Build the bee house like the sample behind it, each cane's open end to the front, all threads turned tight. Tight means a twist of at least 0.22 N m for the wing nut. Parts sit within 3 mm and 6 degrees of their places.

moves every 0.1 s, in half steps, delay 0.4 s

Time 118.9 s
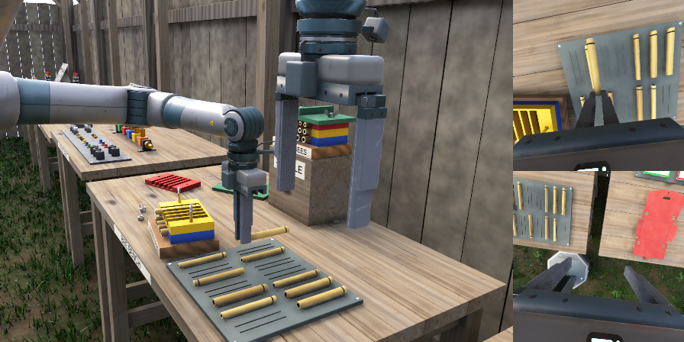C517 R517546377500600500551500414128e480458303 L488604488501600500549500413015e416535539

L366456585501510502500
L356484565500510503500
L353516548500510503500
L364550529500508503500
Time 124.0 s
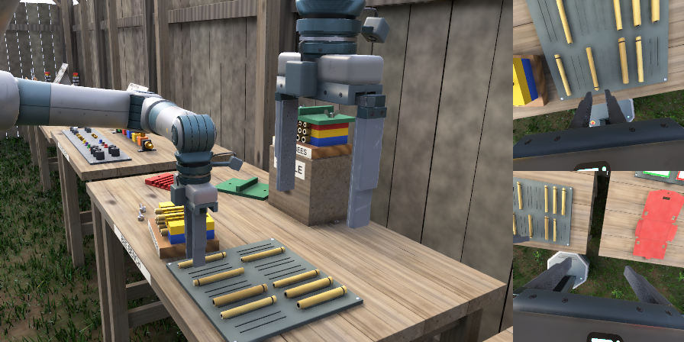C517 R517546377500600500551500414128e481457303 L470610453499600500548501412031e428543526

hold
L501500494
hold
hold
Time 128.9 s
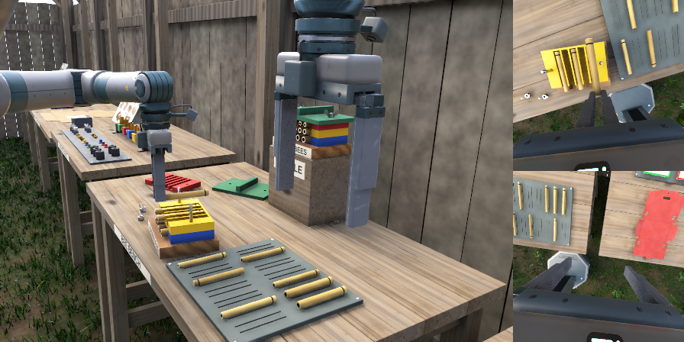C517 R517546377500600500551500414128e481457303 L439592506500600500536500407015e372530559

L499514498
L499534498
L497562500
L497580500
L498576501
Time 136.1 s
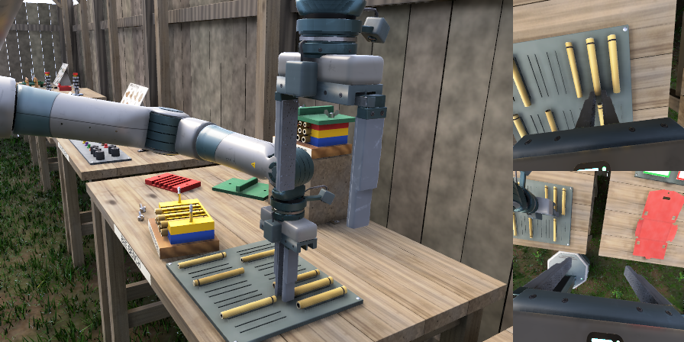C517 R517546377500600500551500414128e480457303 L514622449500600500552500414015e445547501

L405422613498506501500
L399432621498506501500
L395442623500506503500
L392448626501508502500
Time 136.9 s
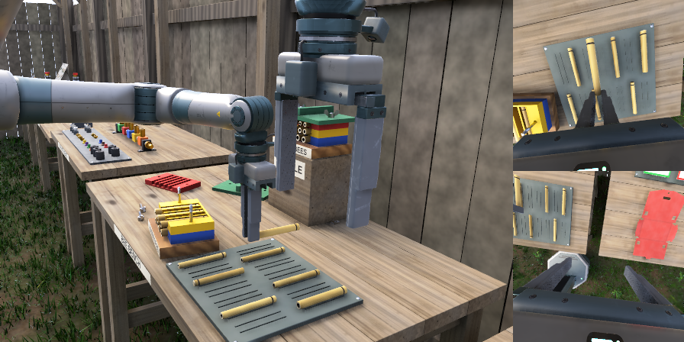C517 R517546377500600500551500414128e480458303 L492599477501600500547499412015e423534533

L366474605501508502500
L358484594501508502500
L352502583501508502500
L350518575500506503500
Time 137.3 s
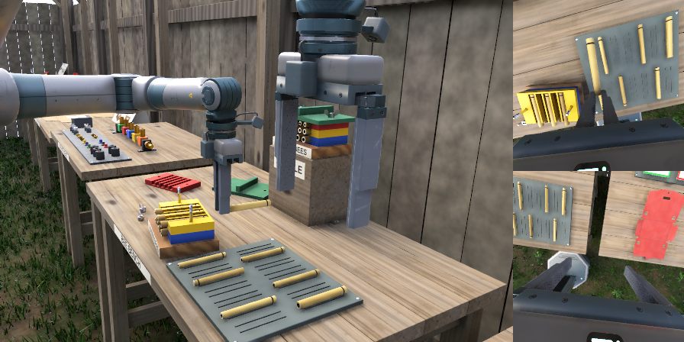C517 R517546377500600500551500414128e480458303 L474592496501600500543500410015e402531548

L359536566498506501500e343508532
L371544559498506501500e356514520
L399544545e385514511
L426536532501504502500e418514505
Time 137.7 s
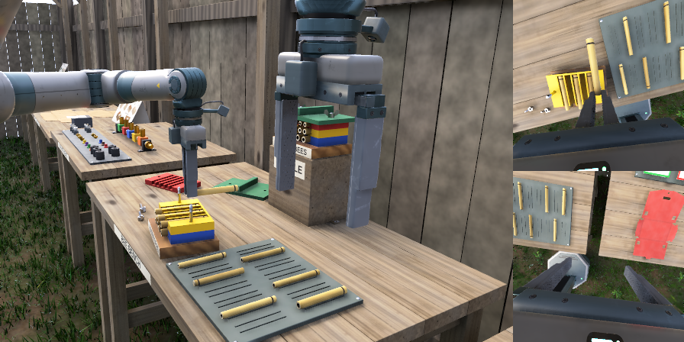C517 R517546377500600500551500414128e480458303 L452590511501600500539500408015e377531557

L458522517e454506503
hold
L493504500
hold
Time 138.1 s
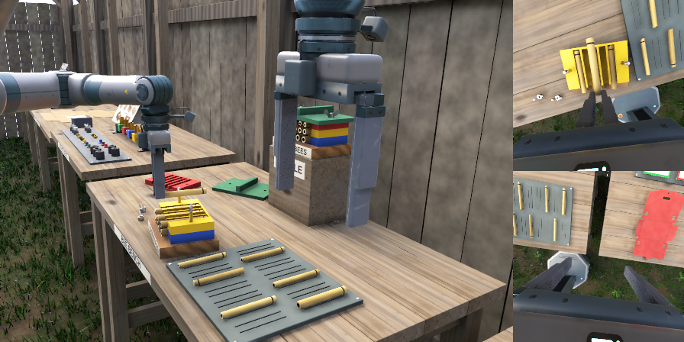C517 R517546377500600500551500414128e481457303 L433597521500600499537499407015e356533560

hold
hold
hold
hold
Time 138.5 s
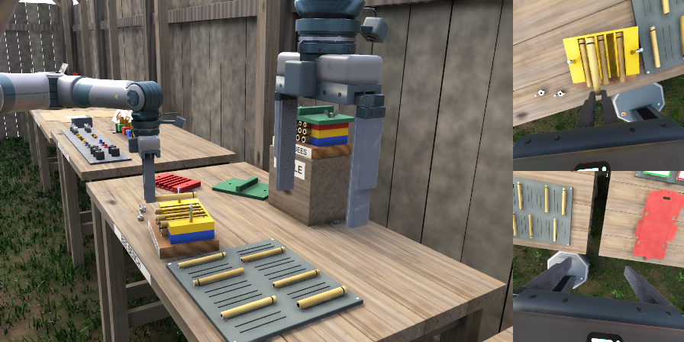C517 R517546377500600500551500414128e481457303 L429599522500600500536500407015e353533560

L499498496
hold
hold
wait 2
L499518498
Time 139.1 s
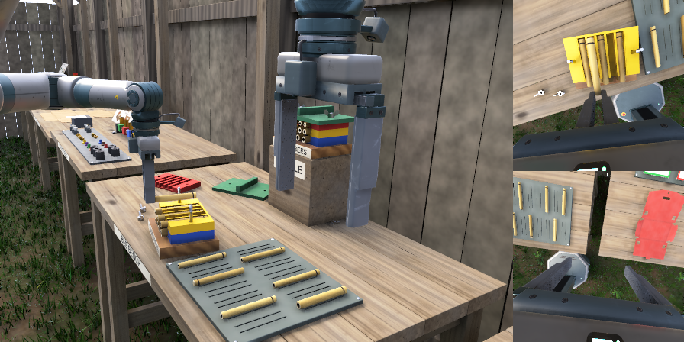C517 R517546377500600500551500414128e481457303 L429599522500600500536500407015e354533560

L499536498
L499548498
L499546498
L499540498
L497532500
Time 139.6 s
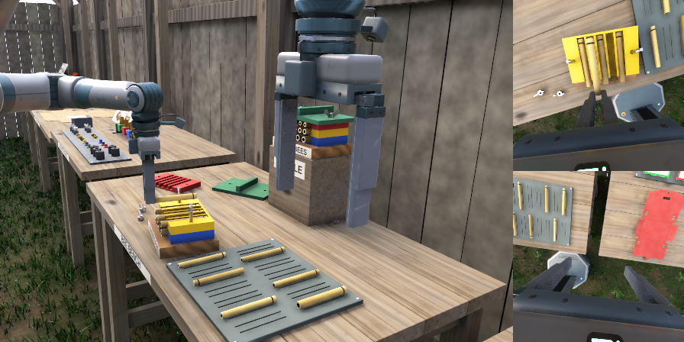C517 R517546377500600500551500414128e481457303 L429601522500600500536500407015e354534560

L499522498
L499512498499500498510
L499504498500500500509
hold
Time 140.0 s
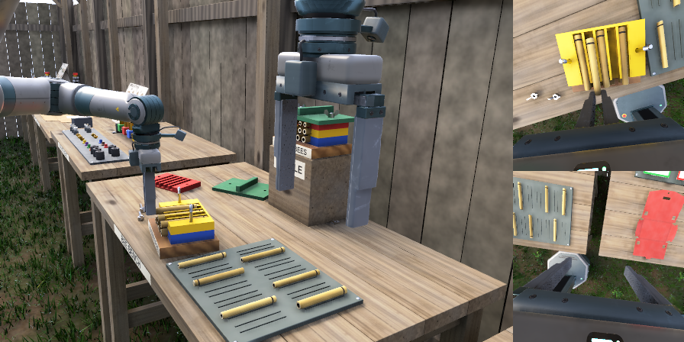C517 R517546377500600500551500414128e481457303 L429609522500600500536500407015e354537560

hold
hold
hold
L499482498
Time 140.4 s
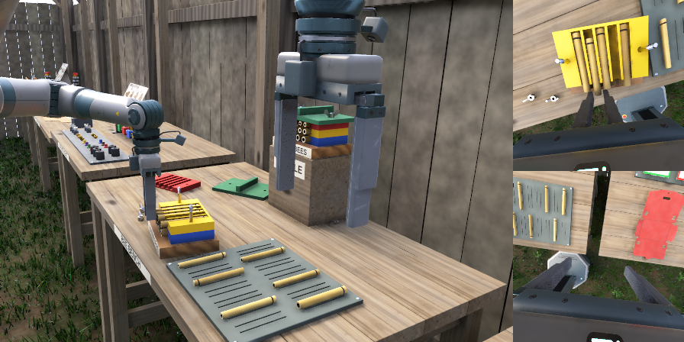C517 R517546377500600500551500414128e481457303 L429610522500600500536500407024e354538560

L499464498
L503428490
L510406477499498498507
L531418438499496498500e569466498
L553448401500496500500
L572480374500494500500
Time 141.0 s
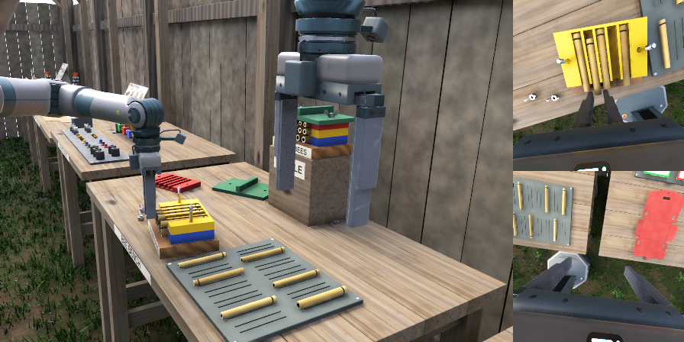C517 R517546377500600500551500414128e481457303 L429607522500600500536500407024e354536560

L588496365500494500500
L597508367500494500500
L606514376500494500500
L614520382500494500500
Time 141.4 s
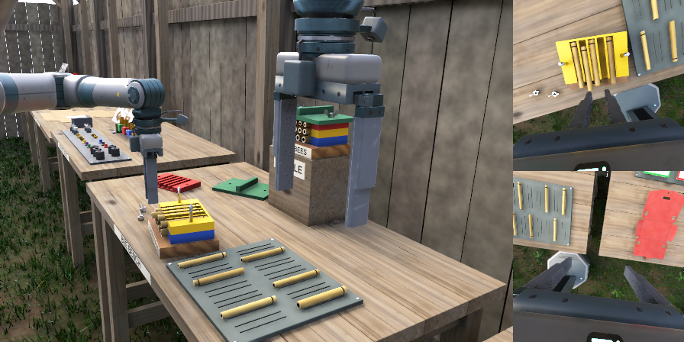C517 R516546377500600500551500414128e480457303 L435596512500600500537500407031e368533559

L620524387499494498500e654518422
L623528391499494498500
L625528396499492498500
L627530400
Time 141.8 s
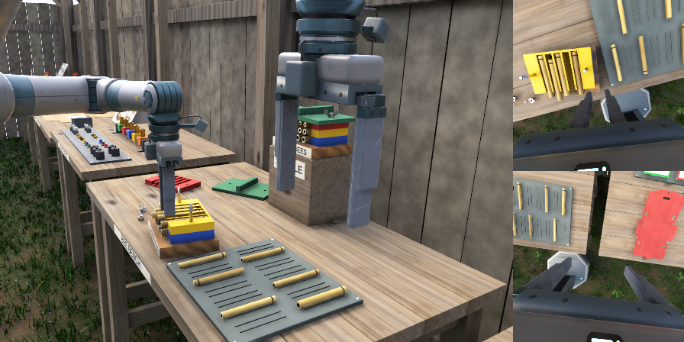C517 R517546377500600500551500414128e480457303 L451597491500600500541500409031e396536551

L628530401500494497500
L631532404500494497500
L631532404500492497500
L630534407
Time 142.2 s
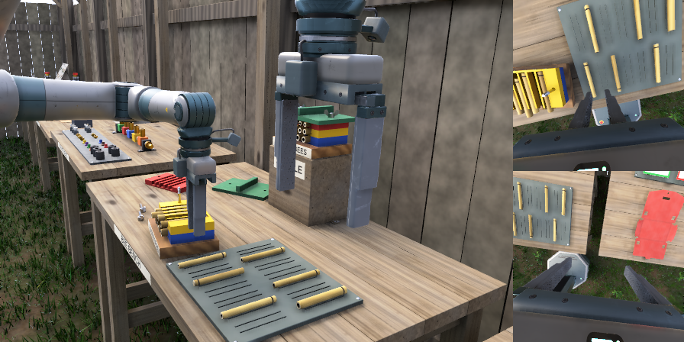C517 R517546377500600500551500414128e481457303 L471602474499600500544500410031e419538536

L630534410499494496500
L627532415499494496500
L615528424499494496500
L594522438
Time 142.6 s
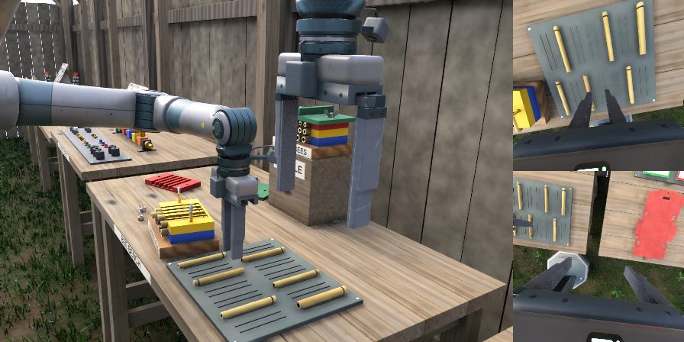C517 R517546377500600500551500414128e481457303 L492607458499600500548501412031e436541517

L568516458500496497500
L540508477
hold
hold
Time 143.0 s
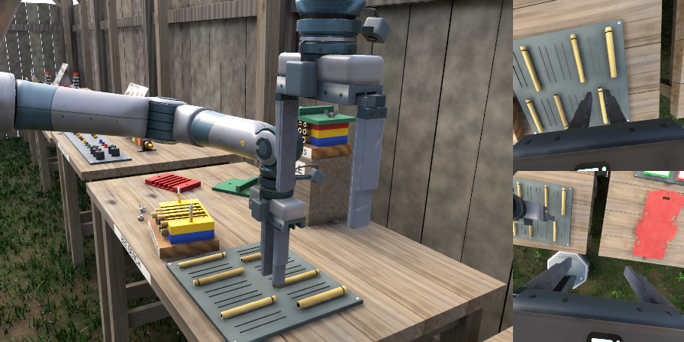C517 R517546377500600500551500414128e481457303 L512612444499600500550500414031e448543497

hold
hold
hold
hold
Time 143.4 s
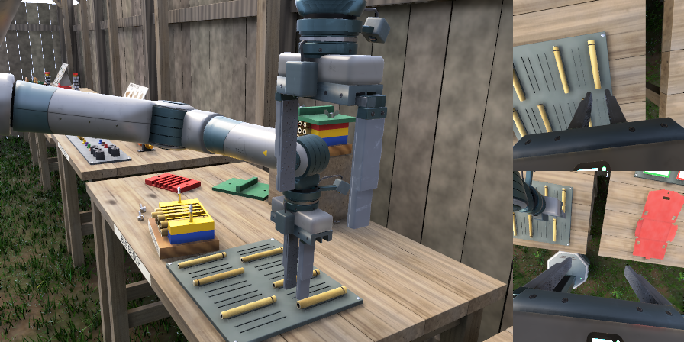C517 R517546377500600500551500414128e481457303 L519614439499600500552500414031e451543490

L497498502
hold
hold
L497498502
hold
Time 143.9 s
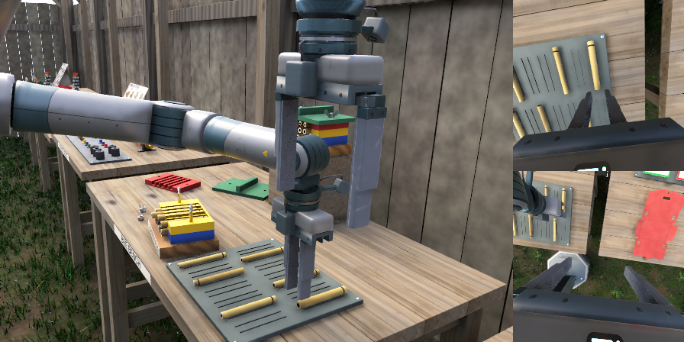C517 R517546377500600500551500414128e481457303 L519614439500600500552500414031e451543491

hold
L500506503
L501516504
L502530503
L500536503
L497538500
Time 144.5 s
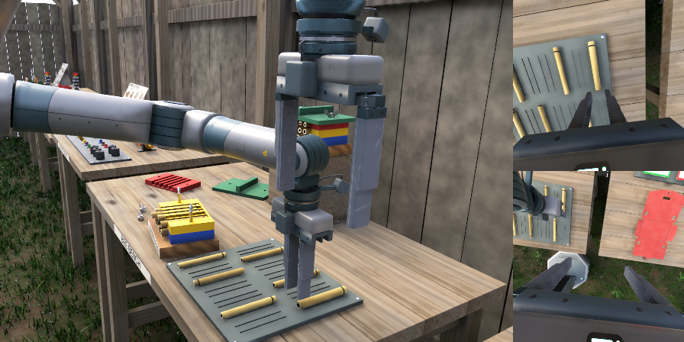C517 R517546377500600500551500414128e481457303 L519614440500600500552500414031e450543491

L497532500
L497520500
L498510501
hold
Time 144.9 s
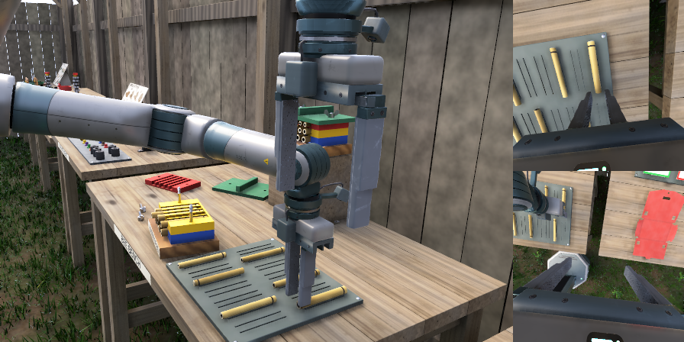C517 R517546377500600500551500414128e481457303 L519620440500600500552500414031e450546490

hold
hold
L496498501500500500479
hold
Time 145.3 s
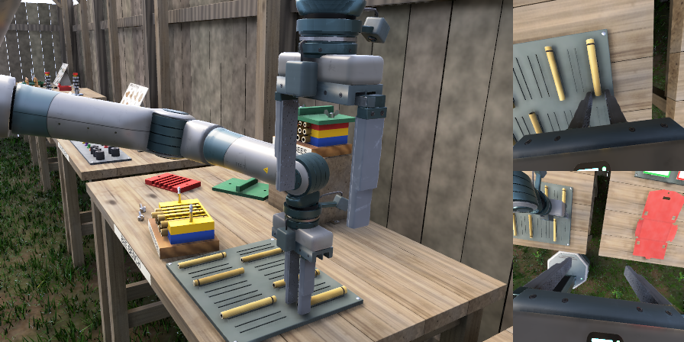C517 R517546377500600500551500414128e481457303 L520623440500600500552500414031e450547489

hold
hold
hold
L498498501500500500494
hold
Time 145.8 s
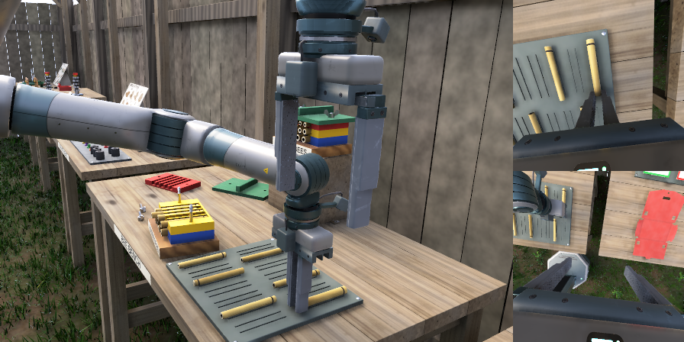C517 R517546377500600500551500414128e481457303 L520623440500600500552500414015e450547489

hold
L497498500
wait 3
L494482502
L490464507
L477432525499502498500
L460410546
L438398573500504500500
L418402593500506500500
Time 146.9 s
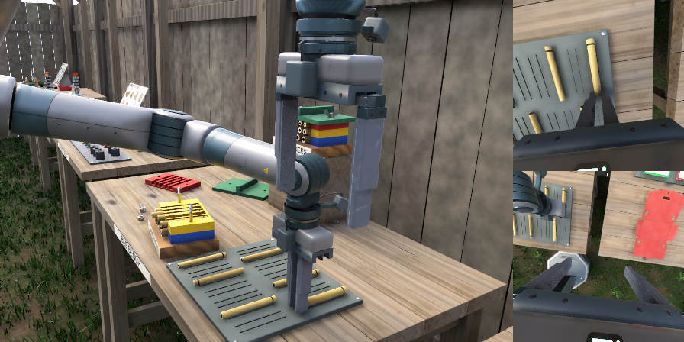C517 R517546377500600500551500414128e481457303 L519622440500600500552500414015e450546490

L406414610500506503500
L398424616500506503500
L393436623500506503500
L390442623500508503500
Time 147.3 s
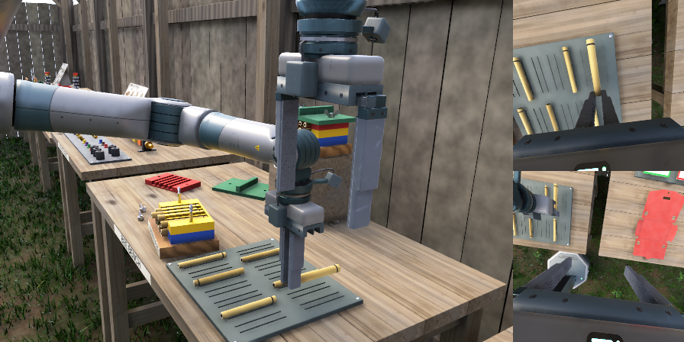C517 R517546377500600500551500414128e481457303 L513608448501600500550499414015e445539504

L385446623500508503500
L381450621500508503500
L379454618501508502500
L373460613501508502500
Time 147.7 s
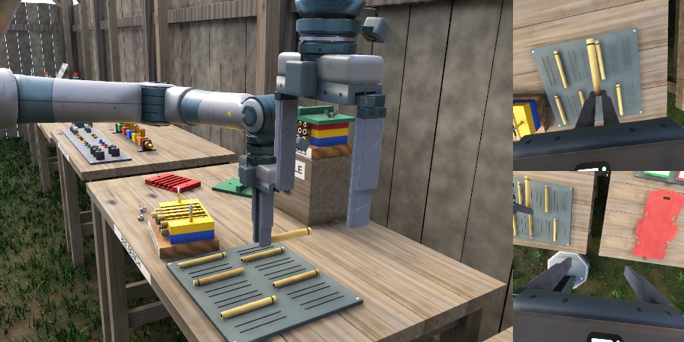C517 R517546377500600500551500414128e481457303 L498597466501600500547499412015e431533525

L364470605501508502500
L355480594500506503500
L349498583498506501500
L346516575500506503500
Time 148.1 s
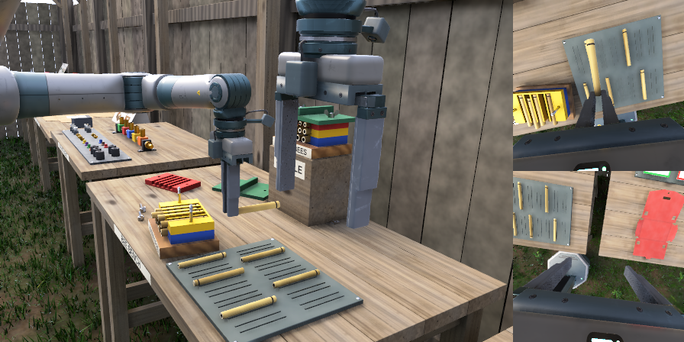C517 R517546377500600500551500414128e481457303 L480589486501600500543499410015e412529542

L352536566500508503500
L364548556
L393548544
L423538531500504500500
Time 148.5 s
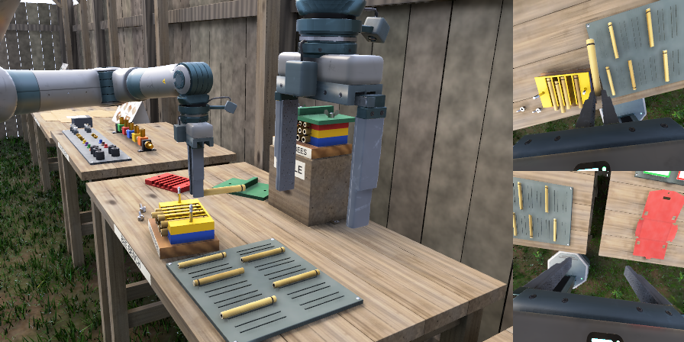C517 R517546377500600500551500414128e481457303 L457586501501600500540499408015e387529554

L455524517
hold
L491504502501500502500
hold
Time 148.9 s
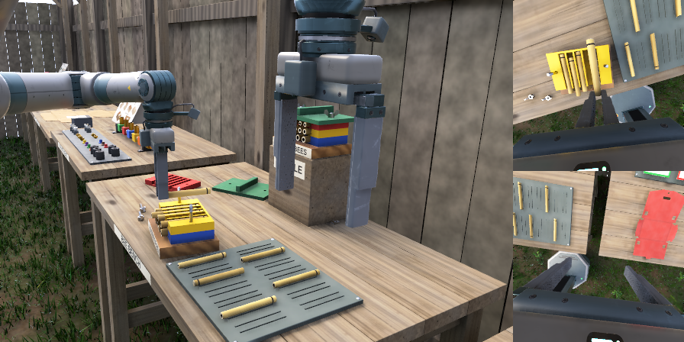C517 R517546377500600500551500414128e481457303 L437593510501600500537500407015e366533559

hold
L497498500500500500500
L499502498
L499512498
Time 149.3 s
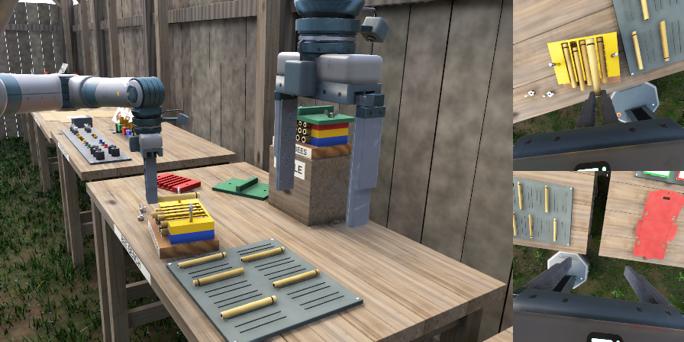C517 R517546377500600500551500414128e481457303 L433596511500600500536500407015e363534560

L500530500
L500548500
L500556500
L500554500
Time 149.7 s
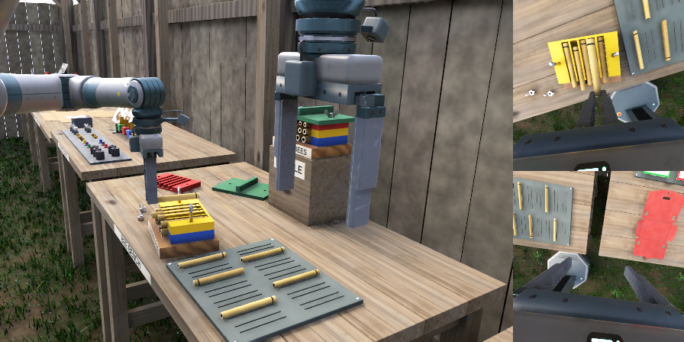C517 R517546377500600500551500414128e481457303 L433596511500600500536500407015e363534560

L499546498
L499538498
L499528498
L499516498
